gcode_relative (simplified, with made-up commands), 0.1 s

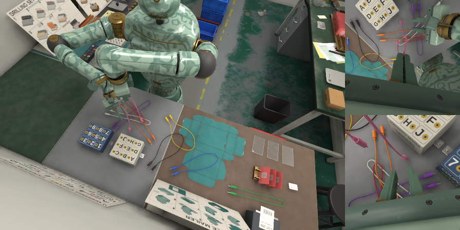R 483 -55 92, 33 51 -80, 84 -55 0, 22. L 484 8 317, 0 0 -100, -77 -64 0, 2. Base. Camera 762 284 875, -44 -11 -89, -35 93 6

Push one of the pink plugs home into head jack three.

T2 G91 G1 X0.0 Y0.0 Z0.0 A0.0 B0.0 C0.0 S0.4
